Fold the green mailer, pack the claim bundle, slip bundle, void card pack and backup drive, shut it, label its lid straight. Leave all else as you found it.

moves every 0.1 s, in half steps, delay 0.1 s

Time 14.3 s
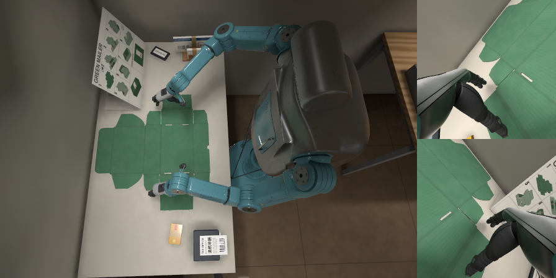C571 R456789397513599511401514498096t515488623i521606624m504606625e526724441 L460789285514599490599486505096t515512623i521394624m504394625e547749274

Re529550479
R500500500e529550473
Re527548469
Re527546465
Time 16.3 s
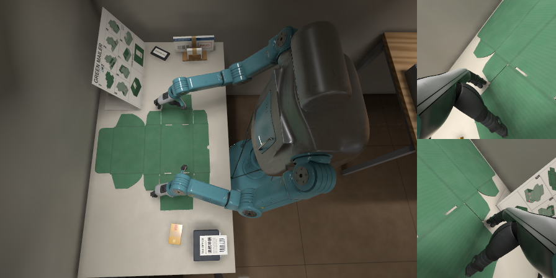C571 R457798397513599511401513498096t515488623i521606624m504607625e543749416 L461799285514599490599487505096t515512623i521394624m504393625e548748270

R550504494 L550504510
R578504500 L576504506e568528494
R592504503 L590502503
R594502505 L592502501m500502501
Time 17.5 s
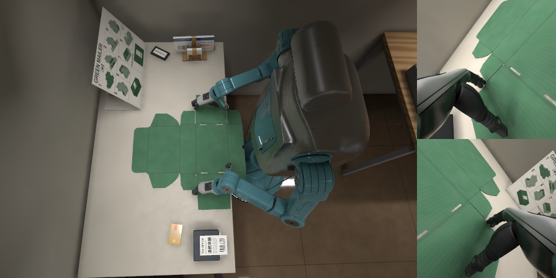C571 R509799397512599511401512498096t515488623i521604625m505605625e589754430 L512799288513599490599487504096t515512623i521394624m505394625e595754261

R552502504m499500500 L550502502i501502501m500501501
Ri501503499m499501500 L520502501
R502504500 Li501502501
Ri501504499m500501500 Lm499502500
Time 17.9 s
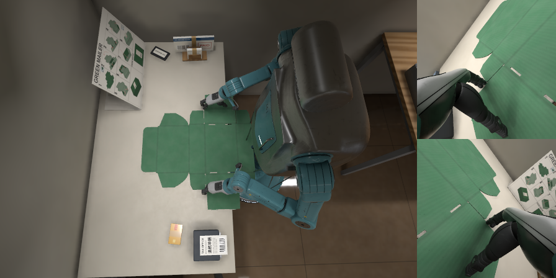C571 R515799398512599511401513498096t515488623i521603625m504605625e595752432 L518798288513599490599487504096t515512623i521395624m505394626e601752260

R498498500i501504498 L500500498m499501500
R484478502i501504498e474506503 L484478498
R464452503e452510501 L464452495
R444434500i500501500e428512492 L444434496i500499500m500499500
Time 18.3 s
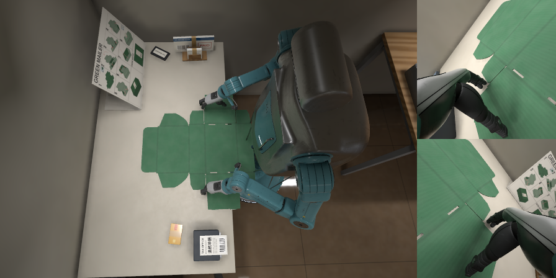C571 R510792398513599511401513498096t515488623i522607623m504606625e590753432 L513792288514598490599486504096t515512623i522396625m504395626e596754260

R436430496i499499501e416512483 L436430500
R456454497e442506486 L456454501
Re478502493
R500498500 L502498500
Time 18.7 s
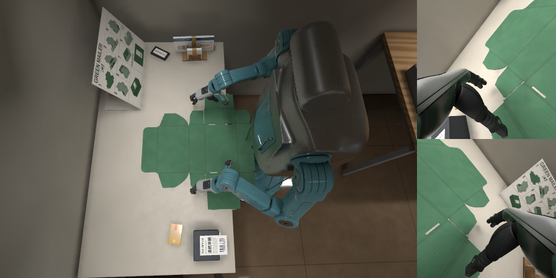C571 R503784397513598511401514498096t515488623i521606624m504606625e579755430 L506784288515598490599486504096t515512623i521396625m504394626e585755262

hold
B499500500
B491500500
L500500500 B477500500
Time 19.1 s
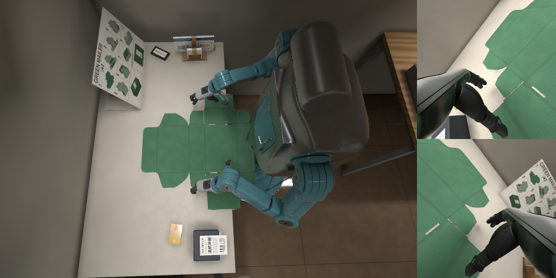C571 R503784397514598511401514498096t515488623i521606624m504606625e580755430 L507784288515598490599486504096t515512623i521396625m504394626e586755262

B462500499
B451500499
B447500499
B450500499
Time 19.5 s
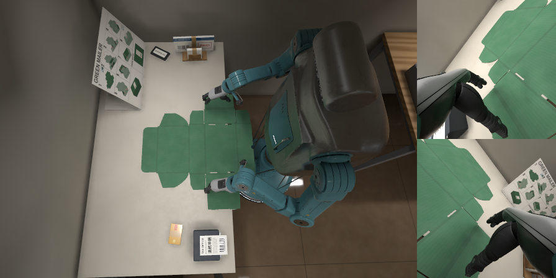C571 R527784398513599511401514498096t515488623i521606624m504606625e601755430 L530784289514598490599486504096t515512623i521396625m504394626e606755262

B459501499
B472501499
B487500500
hold
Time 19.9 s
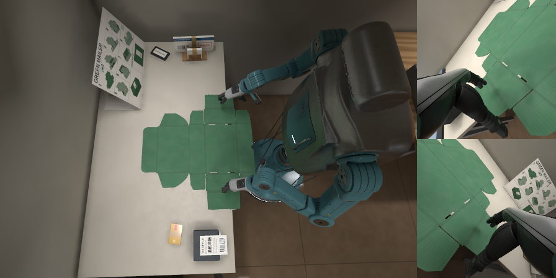C571 R538784398513599511401513498096t515488623i521606624m504606625e615755431 L541784289514599490599486504096t515512623i521396625m504394626e619755263

hold
hold
hold
hold
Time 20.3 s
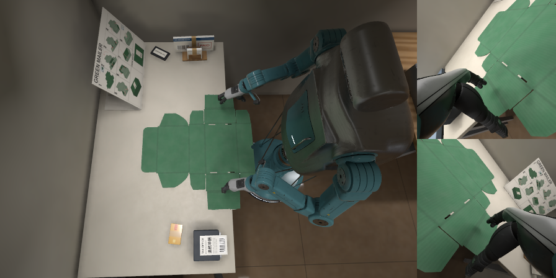C571 R537784398513599511401514498096t515488623i521606624m504606625e614755431 L540784289514598490599486504096t515512623i521396625m504394626e619755263

hold
hold
Li499498499m500503500
Li497498499m500521496
Li496498499m501548481
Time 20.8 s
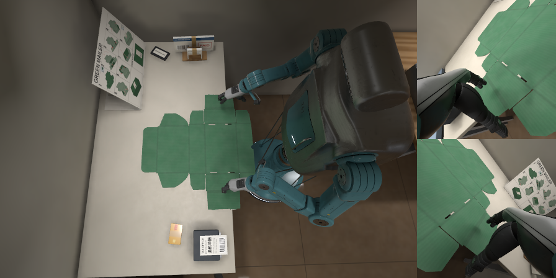C571 R538784399513599511401514498096t515488623i521606624m504606625e614755431 L540784289514598490599486504096t515512623i520397625m504401625e619755263

Li495498499m502554458
Lm502537456
hold
hold
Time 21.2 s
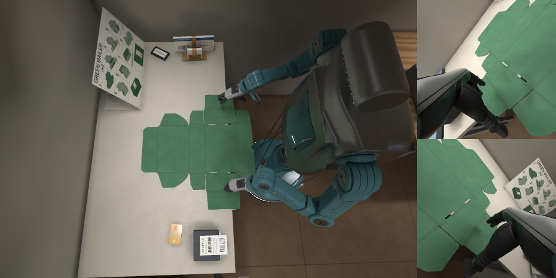C571 R538784398513599511401514498096t515488623i521606624m504606625e614755431 L540784289514598490599486504072t515512623i515395624m506455582e619755263

Lm500501495
hold
Rm500496500
Ri498500500m500476497
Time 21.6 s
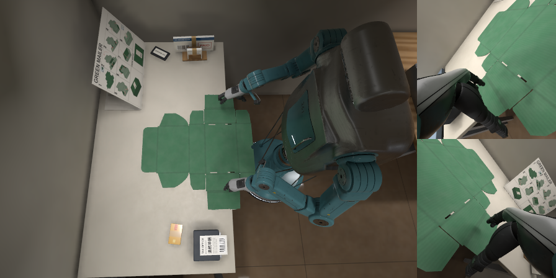C571 R538784398513599511401514498096t515488623i521606624m504606625e614755431 L540784289514598490599486504071t515512623i515395624m506457574e619755263

Ri496500500m501449480
Ri495500500m502446456
Rm502467457
Rm501488474
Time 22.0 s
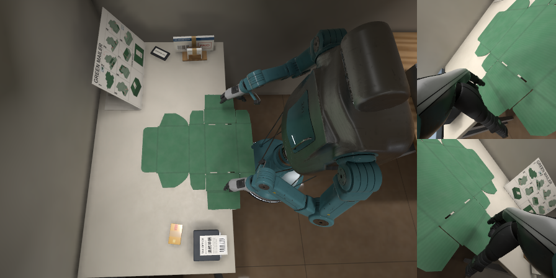C571 R538784399513599511401514498074t515488623i516606624m505549593e614755431 L540784289514598490599486504071t515512623i515395624m506457574e619755263

hold
Rm500499495
R500500498500498500500 L498500500t500498501i500502501
R490500484498482500500 L478500501502516502500t500493501i500507501
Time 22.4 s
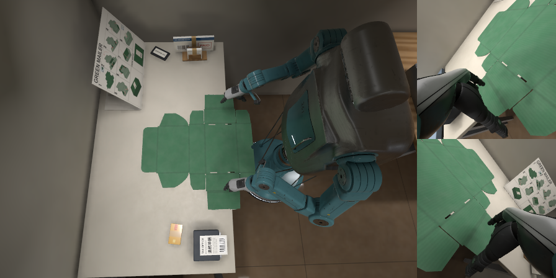C571 R538784398513599511401514498071t515488623i516604624m506544575e614755431 L540784289514598490599486504071t515512623i515395624m506457574e619755263

R479500465494464502500 L452498503506534504500t500488501i500511501
R473500453492452502500 L436498502510544506500t500487501i500512499
R473500449492448502500 L434498502510546506500t500490501i500513492
R471500451492448502500 L434500502510548506500t500495499i500513485
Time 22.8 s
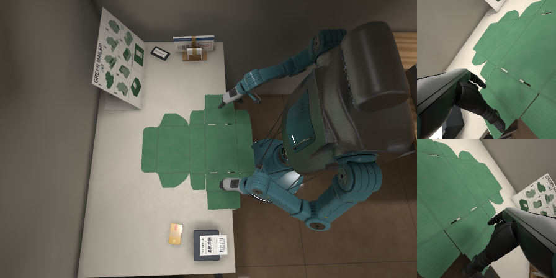C571 R532784389509599510407512466071t515488623i516604624m506544575e607754433 L528784290508599492596490474048t515497626i515412623m506457574e610753256

R471500451492450502500 L434498504510548506500t500499497i501510484
R471500451492450502500 L434498504510546506500t500495493i500503493
R473500451490448502500 L434498502510546506500t500490486i500501497
R473500453490448502500 L434502502510546506500t501489487
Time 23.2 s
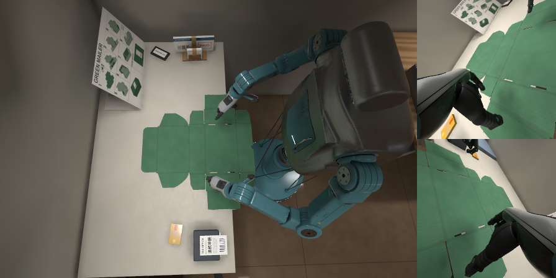C571 R526784379505600507426508433071t515488623i516604624m506544575e596751434 L514784291502600497582496442036t516490619i516421609m506457574e596747251

R471500453492450504500 L434506502510546508500t501490499i501507497m500500499
R471500451492450504500 L434520502510546508500t499503502i500501499m500499500
R473500451492450502500 L436540502510544506500t499500494i500499500m500500501
R473502451490450502500 L452566503508532504500t499498496i500502499m500500499
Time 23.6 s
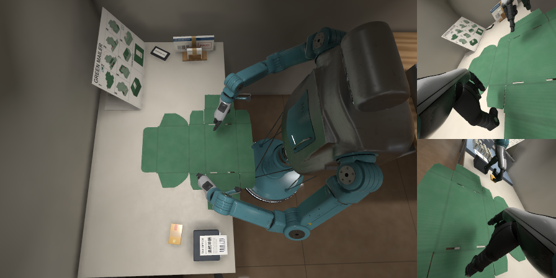C571 R520784368501600503456503410071t515488623i516604624m506544575e584748432 L499788292498600504558504418030t516485614i516424607m506456574e581742254

R471508453490448502500 L472584501504520504500t499503498i500499500m500500501
R473528457492452502500 L492564500t500502499
R477548461494460502500 L500526500t501500496m500500501
R487562474496474502500 L500506500
